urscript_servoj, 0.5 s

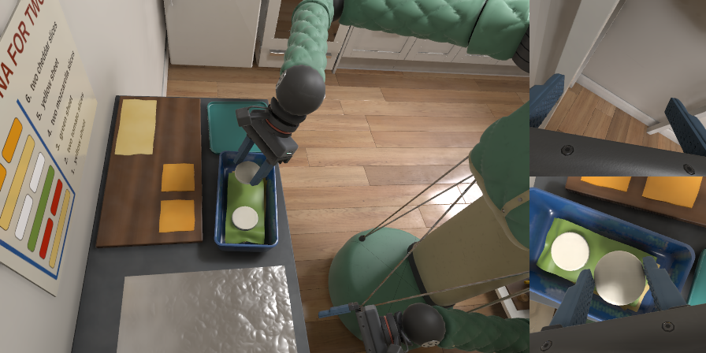R joints 69 43 -71 118 -120 82 44, 743 -88 973, 38 19 -90, 46 -89 0, 54. L joints -24 8 -5 132 -6 -44 -145, 559 241 736, 90 0 -44, 17 -93 33, 110. Torso joints 670. Camera 847 302 1559, -19 -52 -83, -98 13 15
servoj([1.2059, 0.7435, -1.2452, 2.0578, -2.0906, 1.4379, 0.7687]) # right
rq_move(130) # right
servoj([-0.4165, 0.1465, -0.0802, 2.3070, -0.1057, -0.7764, -2.5334]) # left
rq_move(0) # left
set_torso([0.670])

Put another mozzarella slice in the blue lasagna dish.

servoj([1.1419, 0.7440, -1.2735, 2.0386, -2.1627, 1.3860, 0.7714]) # right
rq_move(132) # right
